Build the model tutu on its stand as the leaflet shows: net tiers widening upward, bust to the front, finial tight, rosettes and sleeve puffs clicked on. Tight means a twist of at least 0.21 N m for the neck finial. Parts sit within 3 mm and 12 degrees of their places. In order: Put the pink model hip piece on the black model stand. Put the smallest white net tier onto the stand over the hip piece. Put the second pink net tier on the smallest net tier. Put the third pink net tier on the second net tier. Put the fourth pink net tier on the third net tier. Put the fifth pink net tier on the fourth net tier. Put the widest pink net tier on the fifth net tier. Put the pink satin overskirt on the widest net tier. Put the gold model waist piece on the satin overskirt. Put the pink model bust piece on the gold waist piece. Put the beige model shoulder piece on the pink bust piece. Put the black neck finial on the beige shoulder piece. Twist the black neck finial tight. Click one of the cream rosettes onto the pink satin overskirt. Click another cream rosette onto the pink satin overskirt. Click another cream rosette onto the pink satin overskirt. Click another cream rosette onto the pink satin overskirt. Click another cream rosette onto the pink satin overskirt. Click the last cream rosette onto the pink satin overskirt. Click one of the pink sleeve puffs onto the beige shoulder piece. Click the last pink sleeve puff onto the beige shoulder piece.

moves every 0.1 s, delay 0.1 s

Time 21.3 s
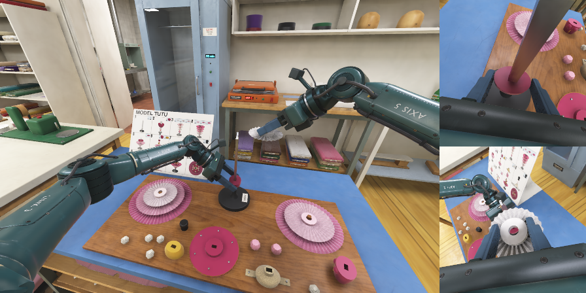C528 R532548368439564546561500580046e600533279 L517605373575564486481500402071e429560322

hold
L495491501
L485477503
R490500504 L480463507500502500500
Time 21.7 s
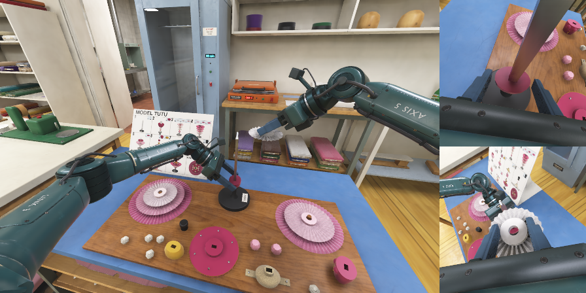C528 R532548368439564546561500580046e600533279 L515602373575564486481500402071e429559322

R472500511 L479456511500506500500
R459501516 L476458514500507501500
R456501518 L470461514500505501500
R466502514 L462470511500499501500
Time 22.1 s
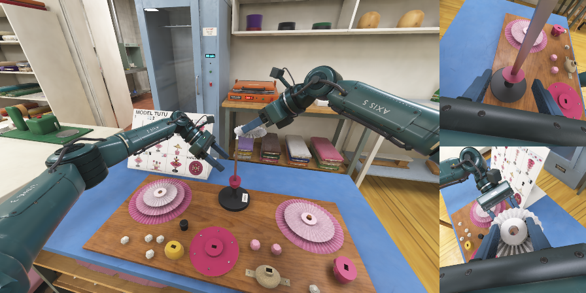C528 R516548374439564546560501580046e587531286 L503581379573565480473501404071e428549323

R482503507 L453484508500491501500
R495506503 L448494505500487501500
R500511501 L447499503500486502500e454495478
R500516500 L448500501500488502500
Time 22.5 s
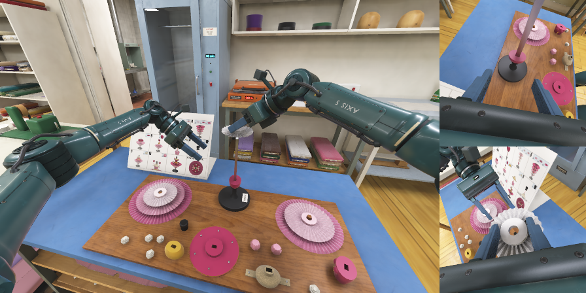C528 R512551376439564546561500580046e583532288 L481577382574566493490500401071e411546317

R500518500 L446500498500491502500
R500524500 L445501494500496502500
R501535499 L446501490500500502500
R500544501 L447501488500505502500
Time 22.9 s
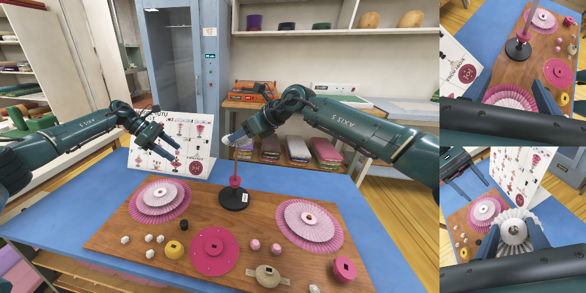C528 R512562376439564546561500579046e585538288 L457577379573568499498501400071e397545308

R500544500e504518499 L448501484500509503500
R500544500e501519500 L461501486499509502500
R500543500 L483501494
R500544500 L498501499
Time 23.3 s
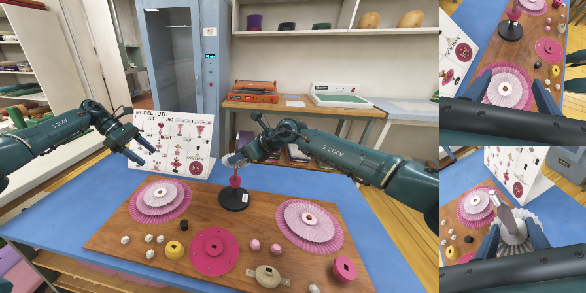C528 R512582376439564546561500579046e586548287 L441577374571570491488500401071e394545305

R500545500 L501501500500500501500
R500536500
R500523500500500499500
R500512500
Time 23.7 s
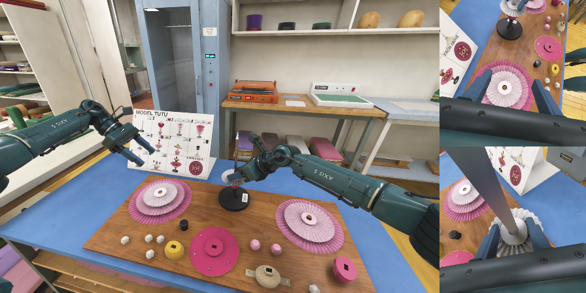C528 R512597376439564546560500580046e584556287 L441578374570571491488500401071e394545304

R500508500
R500506499
hold
R500506500
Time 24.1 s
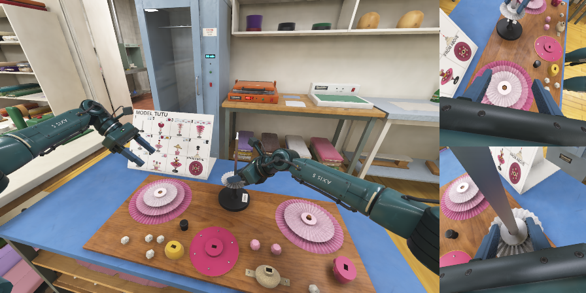C528 R512598376439564547561499580046e584557287 L441578374570571491488500401071e394545305

hold
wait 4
L500501502
hold
hold
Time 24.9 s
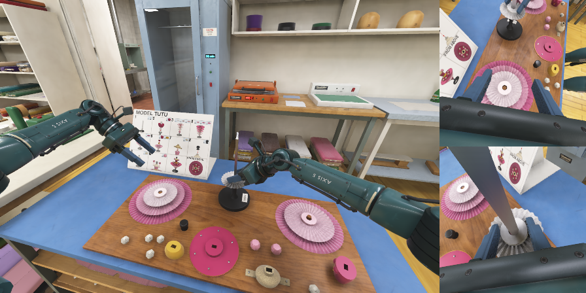C528 R512598377439564547561500580046e584557287 L441578375570571491488500401071e394545305

hold
R500506500499500499514 L497521501500500498497
L494541502500500497500
L492548503499500497500
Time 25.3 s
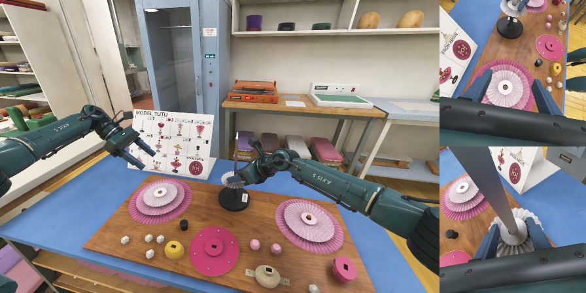C528 R512598377439564547561499580058e584557287 L440587375572569491488500401068e394548305

R502504498 L492546504499500496500
R509491493 L492548503500500496500
R518478488499499499509 L493545502500500497500
R530474484499498499500 L496526501
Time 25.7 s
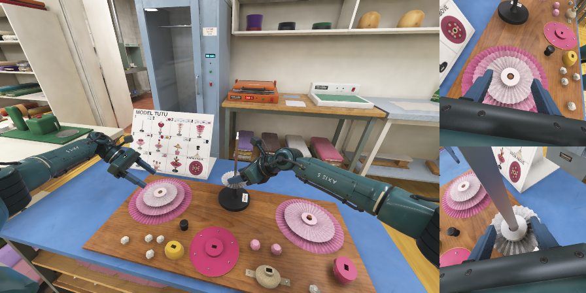C528 R516594373439565546560500580069e590554284 L437607376576564490487500401068e400557307

R541481480499497499500 L499508500
R546487478499496499500
R548489477499496499500
R548490477498496499500
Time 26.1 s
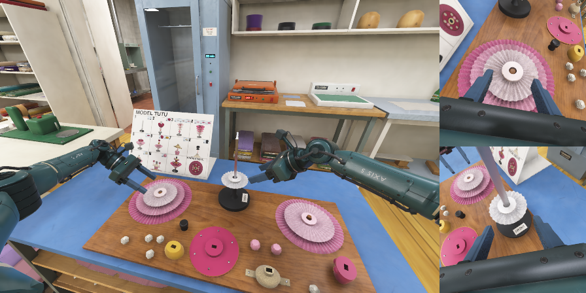C528 R532588366438566543557499582069e602552278 L436609376576564490487500401068e400558308

R548490478498496498500
R549490478499496498500
R549489478499495499500
R548490477498495499500
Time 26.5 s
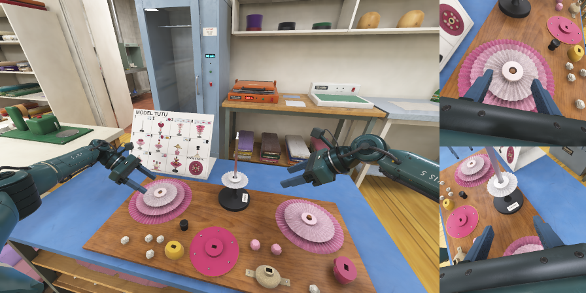C528 R557583355438568538551499586069e617550264 L436609376576564491488500401068e400558308

R548490478498496499500
R548490478499496498500e516493477
R545491479499496498500e514491478
R527494487 Le500498501
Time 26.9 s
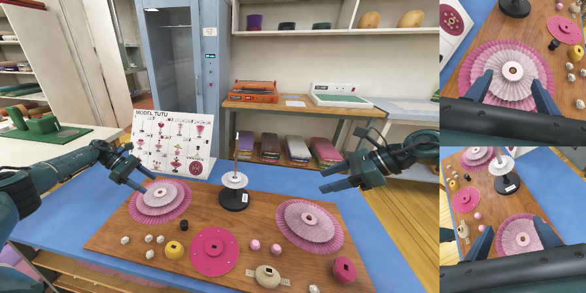C528 R575579346437570534547500588069e623549256 L436609376576564491488500401068e400558308

hold
R500500501
hold
R500500500
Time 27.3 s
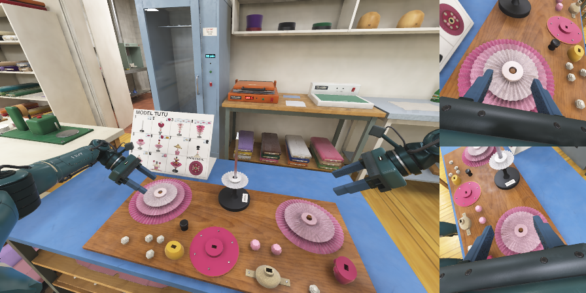C528 R580578344437571532546500589069e625547252 L436609376576564490488500401068e400557308

hold
L500499500
hold
L500499499
hold
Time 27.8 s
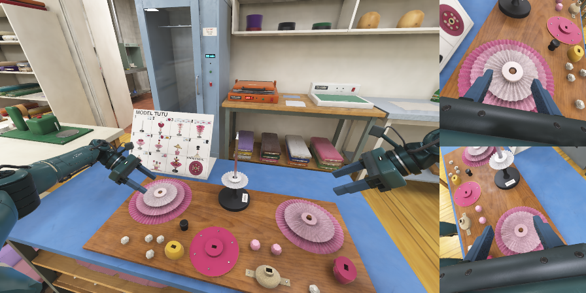C528 R580578344437571532546500589069e625547252 L436609376576564490487500401068e400557308

hold
hold
R499522501501500501500 L509506500
R499544502502500503500 L518512499
R500553503501500504500 L521515498
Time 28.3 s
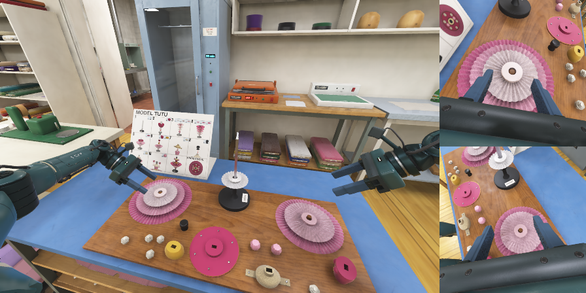C528 R580584345436570533546500589069e625552252 L439610376576564491488500401068e400558308

R499551503502500504500 L519514498
R498551502502500503500 L512512499
R499548501502500502500 L506510499
R500529501501500502500 L501506500
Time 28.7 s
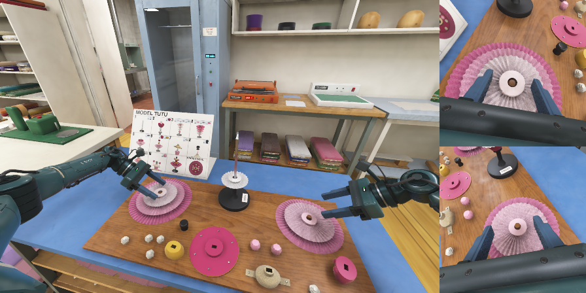C528 R579607346433565534546500589069e622563252 L446616375576564490488500401068e401561308

R500509500
hold
R500500500 L500501499500500500460
L500501499500500500460
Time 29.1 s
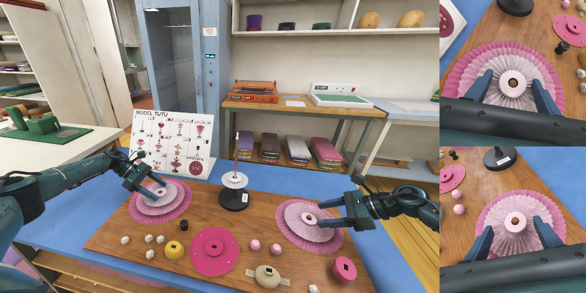C528 R579612346432564535545500589069e622565253 L446617375576564491488500401067e401561308

L500501500500500500460
L500501500500500500460
L500502500500500501460
L500502500500500501490
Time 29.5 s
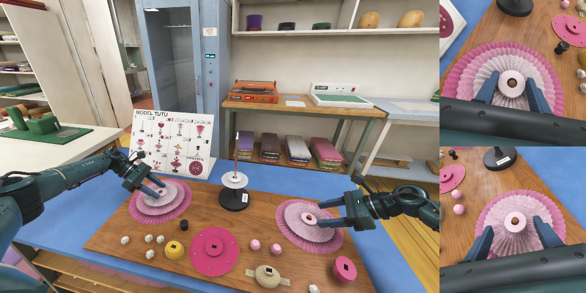C528 R579612346432564535546500589069e622565253 L446617375576564491488501401047e401561308

L500499500499500500490
L501485501499500500490
L504469501
L512460500501502500500
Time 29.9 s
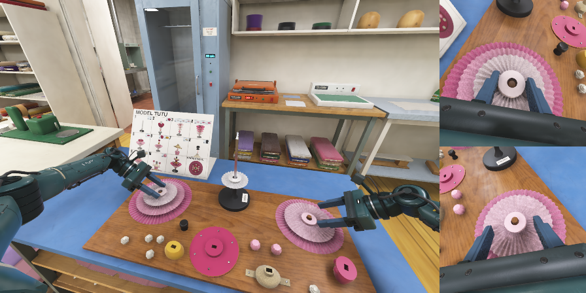C528 R579612346432564535546500589069e622565252 L446612375576564490488500401047e399558307

L520459500500503500500
L526460501500503500500
L528460501500503499500
L529460501500503499500
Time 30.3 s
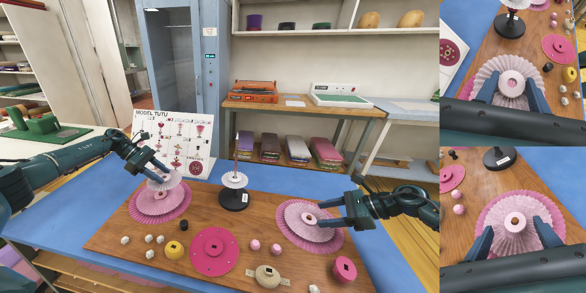C528 R579612346432564535546500589069e622565253 L455594375575564488484500401047e400552309

L529461501500503500500e510485510
L530460500500504499500e512482511
L529460500500504499500e514484511
L528461501500503500500
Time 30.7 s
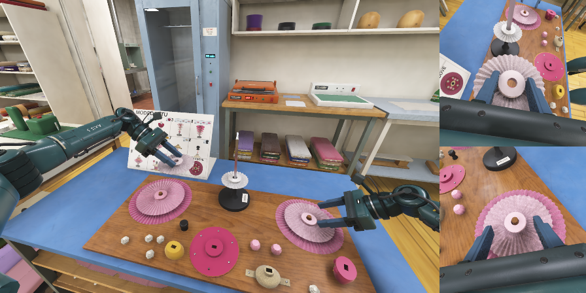C528 R579612346432564535546500589069e622565253 L468577375575564484478500402047e405545313

L529461501500503500500
L529461500500503499500
L529461500500503499500
L528462500499503500500
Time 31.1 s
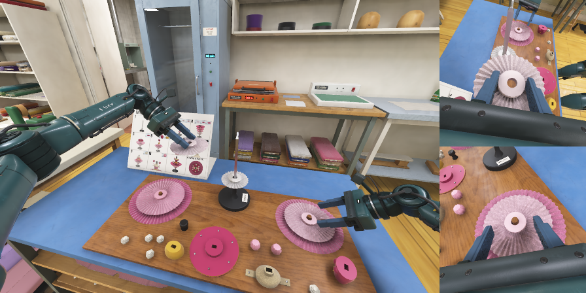C528 R579612346432564535546500589069e622565253 L481559375574564480474500403047e414538318

L527463500500503500500
L517477500500502500500
L505493500
hold
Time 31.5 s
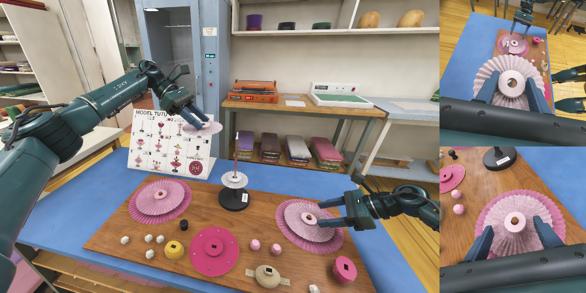C528 R579612346432564535546500589069e621565253 L490547375573564477470500404047e421533321

hold
hold
hold
R495506503 L517501499
R489513506 L534501498
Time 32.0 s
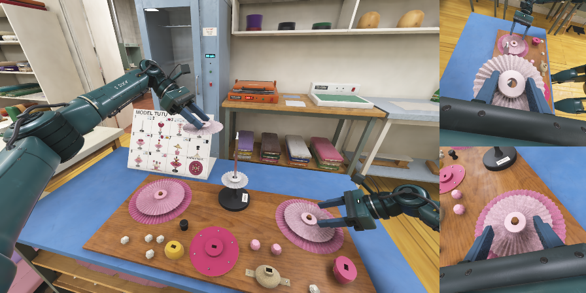C528 R579612346432564535546500589069e622565253 L490547375573564477470500404047e421533321

R487516507 L541501497
R488514507 L539500497
R492512505 L538500497
R497510502500500500460 L536501498
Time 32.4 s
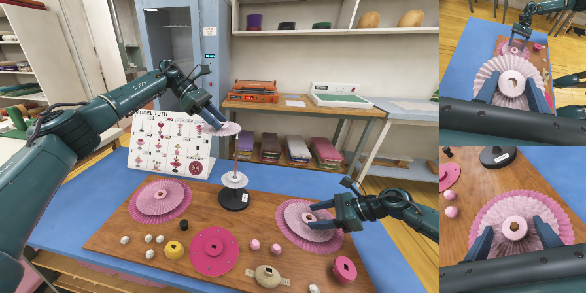C528 R574618349432564535545500589069e618568256 L506547374573564477470500405047e430533324

R499506500500500500460 L525502497
R500503499500500499460 L510504498
R500503499500500499460 L502509500
R500503500499500500460 L500514501
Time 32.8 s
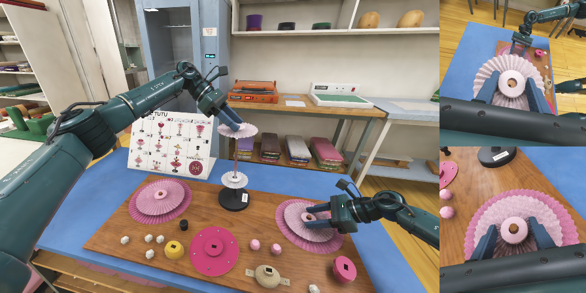C528 R573620349432564535545500589051e617569257 L516548373573564477470500404047e436533325

R500503499499500500490 L500517500
R500500499500500499490 L500520501
R500487499500500499490 L500528501e494509499
R499470500499500500490 L500537500e492514498
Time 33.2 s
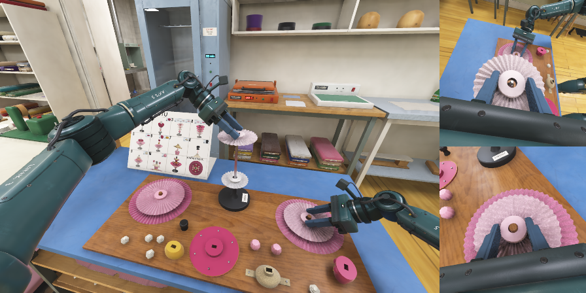C528 R573620349432564535546499589043e618569257 L517555373573564477471500404047e435537325

R494460503500501500500 L499539499
R489459506500503500500 L499540500
R483458508500505500500 L500541500
R479459510500506500500 L500540499
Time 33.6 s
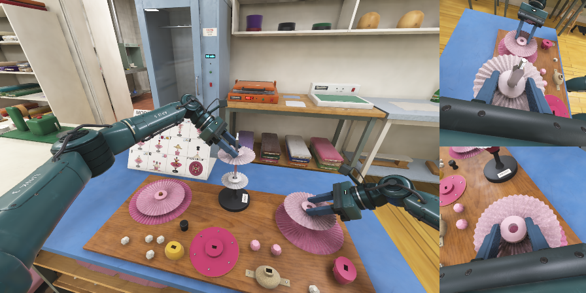C528 R570603351433565537549500587043e620560257 L517575373574564477470500405047e432547325

R478458511500507501500 L500540499
R478459511500507501500 L499538500
R478459510500507500500 L499528500500500501500
R478458510500507500500e495472512 L499517499
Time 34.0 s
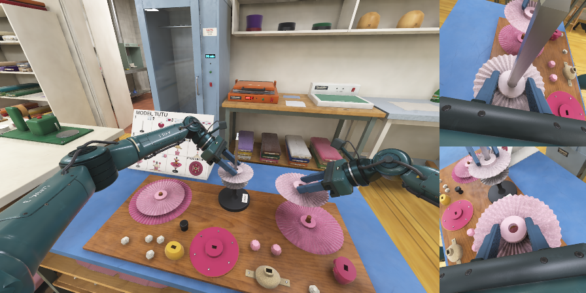C528 R560584355437564544558500582043e619551261 L517592373574564477470500405047e433555324

R478459510500507500500e493473512 L499509499
R478458511500507500500e490475513 L499507500
R478458511501507500500 L499505500
R478459511501507500500
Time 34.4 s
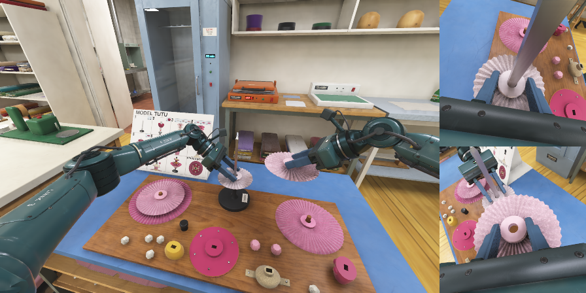C528 R550565360443564551566500575043e615539267 L517595373574564478470501404047e433556324

R478460511500507500500
R479461511500506500500
R488476507500504500500
R497493503
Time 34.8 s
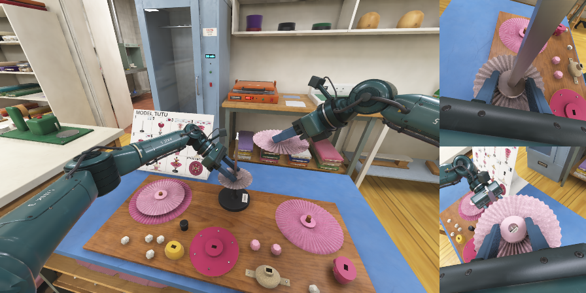C528 R541548364448564556573500568043e609529272 L517595373574563478470501404047e433556324

hold
hold
hold
R500500500
L499504500500500501514
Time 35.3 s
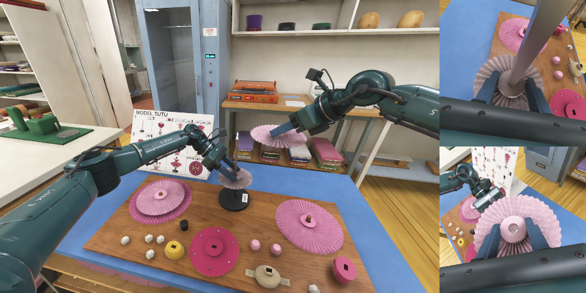C528 R541548364448564556573500568043e609529272 L517595373574564478470501404047e433556324

hold
hold
hold
R490500505 L495496501
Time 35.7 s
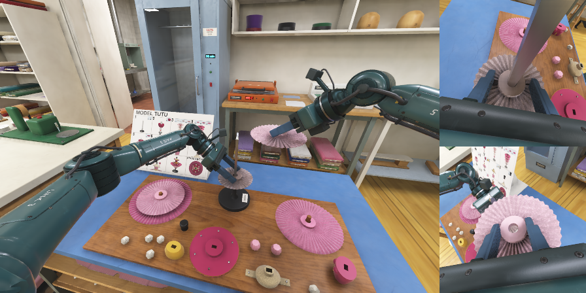C528 R541548364448564556573500568043e609529272 L517595373574564478470501404061e433556324

R474501511 L485482504
R462501515 L472473505500499500509
R458500516 L458478503500498501500
R459500516 L450487501500497502500
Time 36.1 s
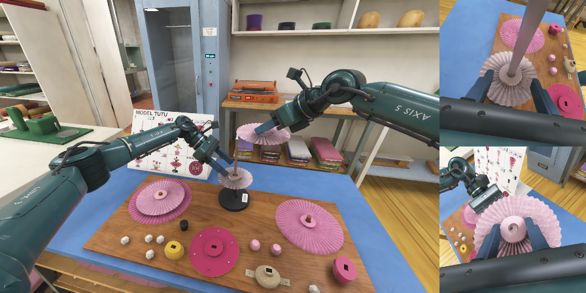C528 R526548370448564556573500568043e598528279 L505587375573565479472500404070e425552322

R460501517 L447490501501496502500e462491487
R468501513 L447491500501497502500e465491485
R484502507 L447492499500497502500e470493486
R496506503 L447492499500496502500e471494484
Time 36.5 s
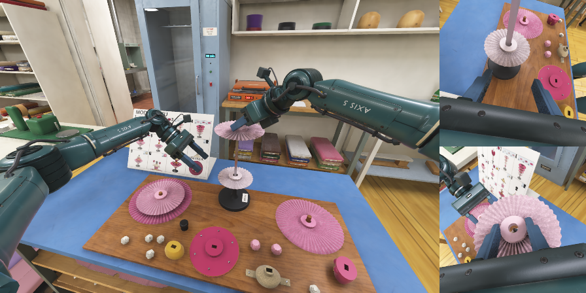C528 R513548375448564556573500568043e587527285 L481583374572567484478500403070e409548316

R500512501 L447492500500496502500e474493484
R500515500e502503500 L447493500500497502500
R500517500 L448493500500497502500
R500525500 L447492499500496502500
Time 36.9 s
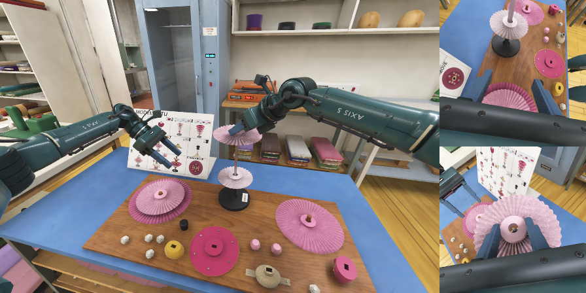C528 R513553376448564556573500568043e587528285 L461580374571569487483500402070e401546310

R500540500 L446493499500496502500
R500548500 L459495500
R501550500 L481498500500499501500
R501549500
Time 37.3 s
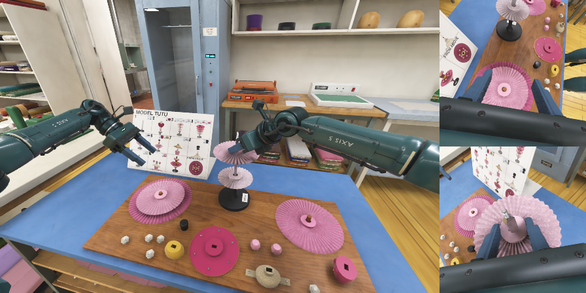C528 R513574376448564556573500568043e589538286 L441577374571570491487500401070e394544304

R501549499
R500540499
R500525500
R500513500
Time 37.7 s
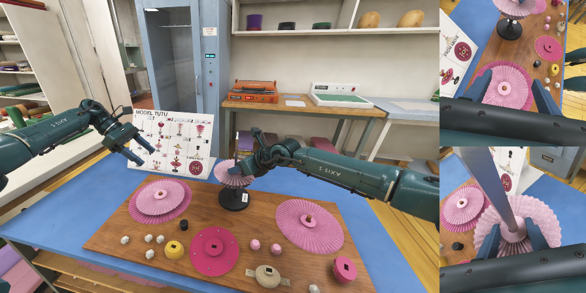C528 R513591376448564556573500568043e588547286 L441577374570571491488500401070e394544304

R500508500
R500505500
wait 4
L500501501
hold
R500504500
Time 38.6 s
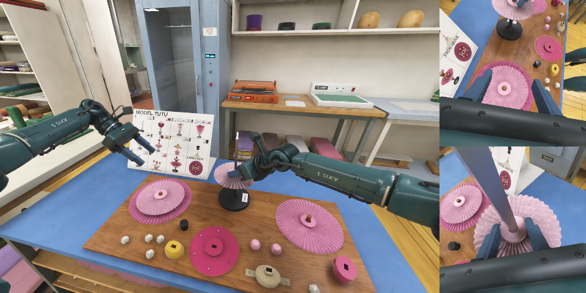C528 R513592376448564557573500568043e588548286 L441577374570571491488500401070e394544305

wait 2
R500504500499500499518 L498522502500500498500
L497544502499500497500
L496553502499500497500
R500502497 L497551503500500496500
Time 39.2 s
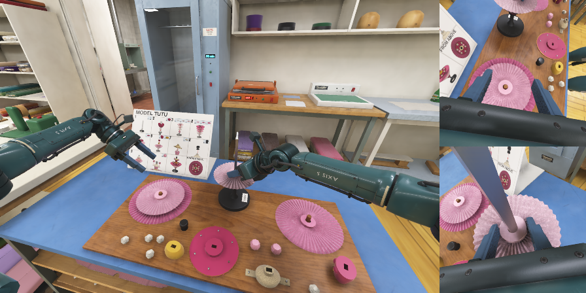C528 R513592376448564557574500568057e588548286 L440590375572568491487500401070e395550305

R507490492 L497552502500500496500
R515479487499499500507 L497548501500500497500
R527480484500497500500 L498529500
R537491482500494500500 L499509500
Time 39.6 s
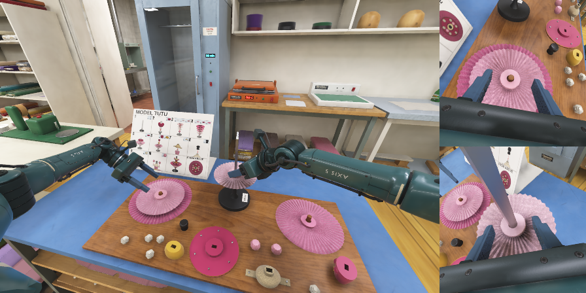C528 R516588373448564556573500568068e593545284 L439609376576564490487500401070e400557307

R543500483500493500500
R544507483500492500500
R543512483500492500500
R543517483499493500500
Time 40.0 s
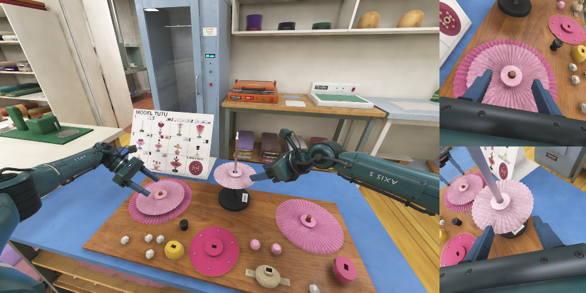C528 R537587364442564550565499576068e610550272 L439611376576564491487500401070e400559308

R540521483499493500500
R539524483500493500500
R538526483500494501500
R538527482500494500500
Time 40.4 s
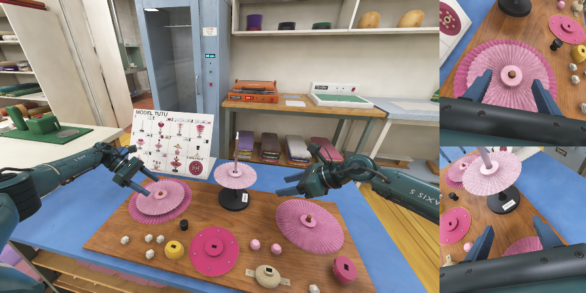C528 R555597357437564544557500582068e617558262 L439611376576564491487500401070e400559308

R538527482500494500500
R537526483500494500500
R537526483500494500500e506508486
R534525484500495500500
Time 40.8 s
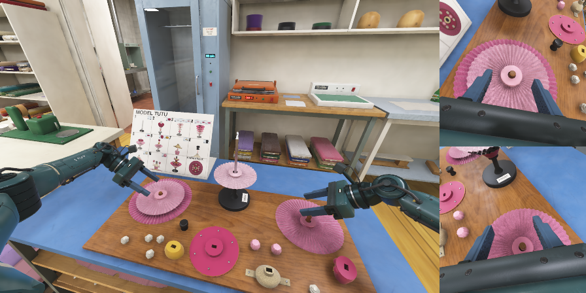C528 R572609349433564538549500587068e621564254 L439611376576564491487500401070e400559308

R522516490500497500500
hold
hold
hold
